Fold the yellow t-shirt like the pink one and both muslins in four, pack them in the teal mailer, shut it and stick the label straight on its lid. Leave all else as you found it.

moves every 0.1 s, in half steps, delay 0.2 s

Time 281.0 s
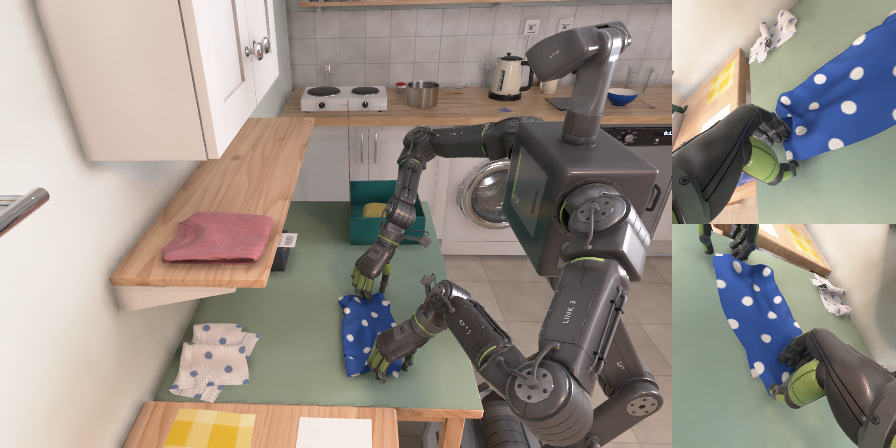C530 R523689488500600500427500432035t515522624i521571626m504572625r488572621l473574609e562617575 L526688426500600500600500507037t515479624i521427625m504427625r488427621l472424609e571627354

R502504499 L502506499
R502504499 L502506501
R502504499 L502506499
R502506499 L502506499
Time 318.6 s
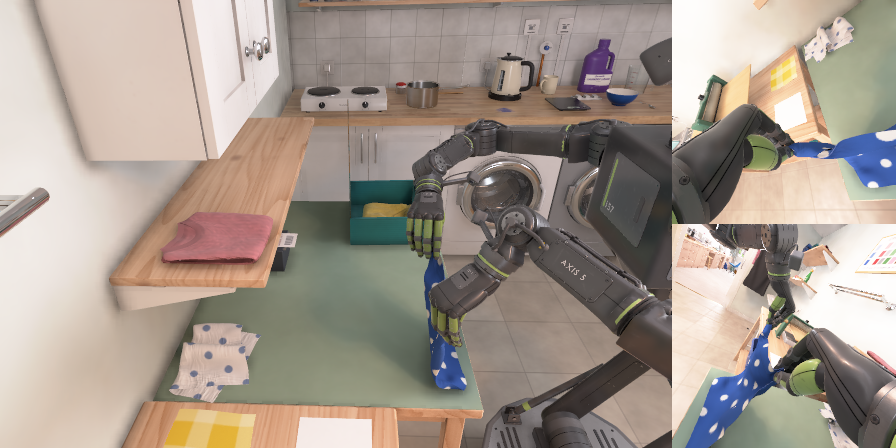C530 R552633452498587450479451416000t515540624i521551626m504548625r487546622l472549609e601605558 L547634398502600495598499522000t515457624i522447626m505456624r488453622l472451610e610597340

R539468491 L540468493493490496500
R541468489 L540470493493490496500
R539474485 L539476490495490495500
R542480480 L541480483495490495500e511484493
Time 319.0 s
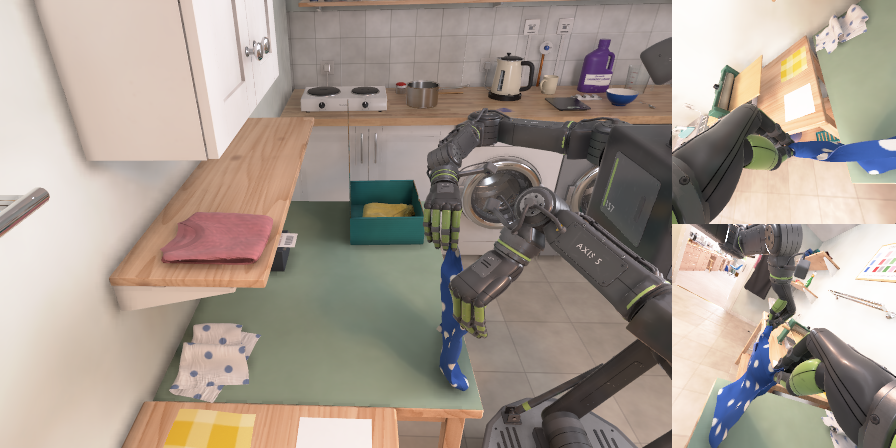C530 R560626450498586449480450416000t515540624i521551626m504548625r487546622l472549609e603599560 L555628396505599491595498530000t516457624i522447626m505456624r488453622l472451610e610593340

R544482478 L542484478493492498500e518476489
R545484475 L541486476493492498500e521476486
R543484474 L541486476495492495500e522474488
R543488474 L542488478495492495500e523478485
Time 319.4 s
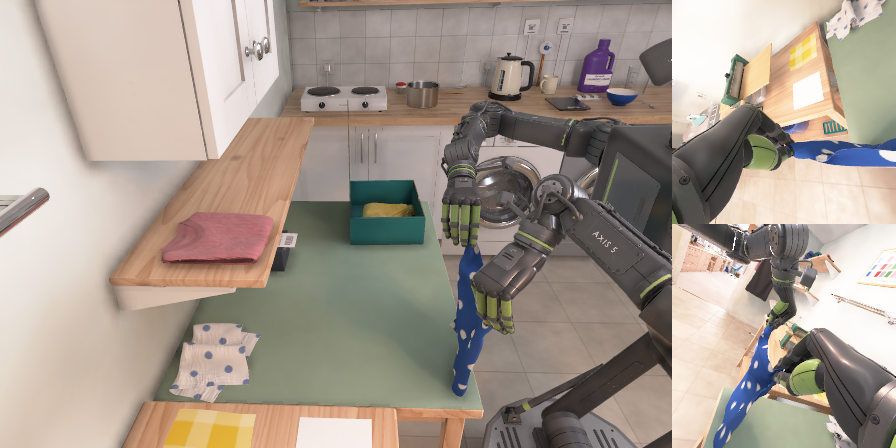C530 R569622446498586450479450416000t515540624i521551626m504548625r487546622l472549609e603593561 L564624392508599487593497537000t516457624i522447627m505456624r488453622l472451610e613590338

R543486474 L542488478495492495500e524478487
R541488474 L539490477495492495500e525478487
R533502470e494434469 L532504475e531490485
R528518465 L525518470498498499500e534508480
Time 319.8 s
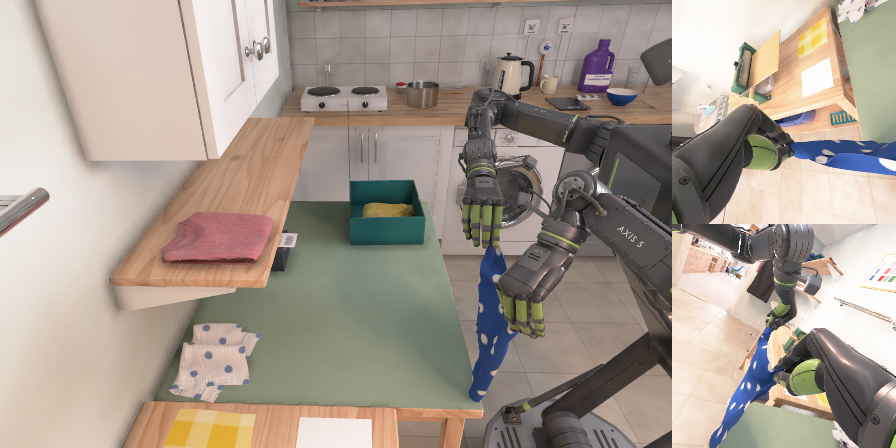C530 R578619441498586450479450416000t515540624i521551626m504548625r487546622l472549609e602583558 L573622387512598484590496543000t515457624i522447627m505456624r488453622l472451610e618585335

R523528463500498500500 L520528468e537518477
R518526468e500404415 L516528469
R510516483e503442443 L509516481
Re502482479 L505504497
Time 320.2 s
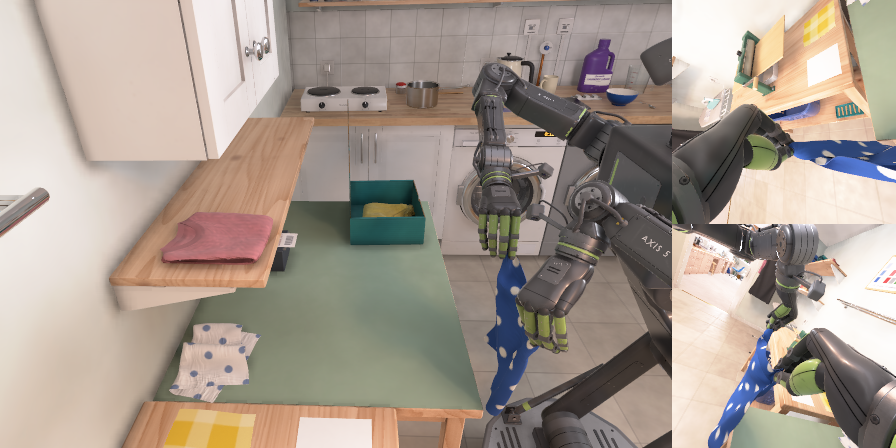C530 R584623434499586450480451415000t515540624i521551626m504548625r487546622l472549609e601564547 L578625380514597482589496545000t516457624i522447627m505457624r488453622l472451610e626585331

Re499500498
Re498502501
Re498502499
Re498502499
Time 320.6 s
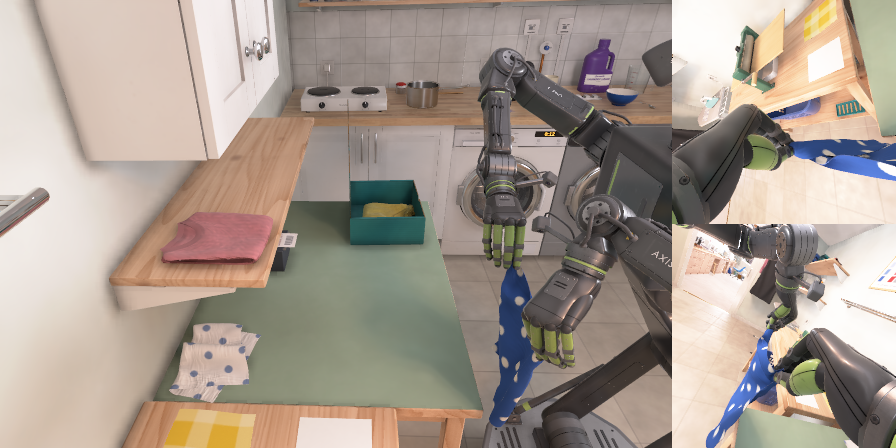C530 R584625432499587450479451415000t515540624i521551626m504548625r487546622l472549609e602557540 L579628378514597482589496545000t516457624i522447627m505457624r488453622l472451610e629587329

Re499500498
Re500502500
Re498504501
Re498504501
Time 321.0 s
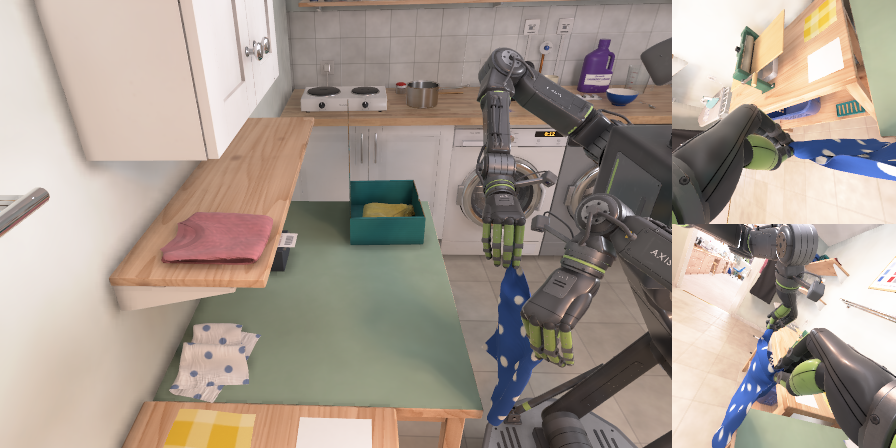C530 R584625432499587450479451415000t515540624i521551626m504548625r487546622l472549609e602556540 L579628378514597482589496545000t516457624i522447627m505457624r488453622l472451610e629587329

Re498502501
R502500501e498504501
Re498502501
Re498504501
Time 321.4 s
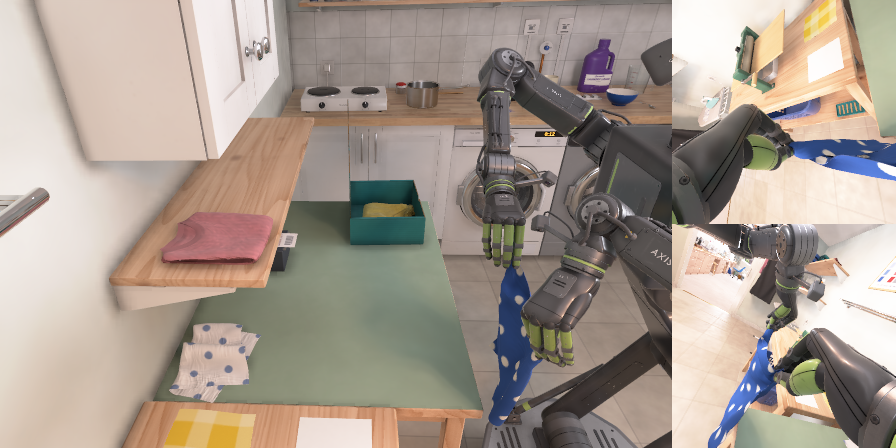C530 R584625432499587450479451415000t515540624i521551626m504548625r487546622l472549609e602557540 L579628378514597482589496545000t516457624i522447627m505457624r488453622l472451610e629587329

hold
hold
hold
hold
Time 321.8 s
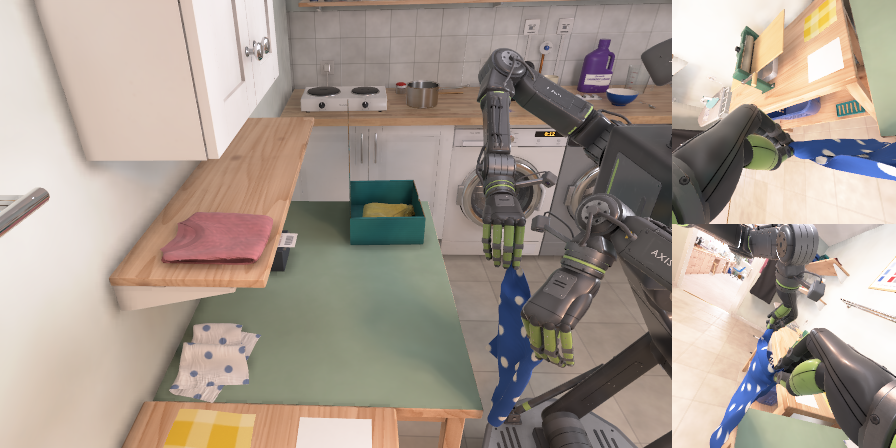C530 R584625432499587450479451415000t515540624i521551626m504548625r487546622l472549609e602557540 L579628378514597482589496545000t516457624i522447627m505457624r488453622l472451610e629587329

hold
hold
hold
hold
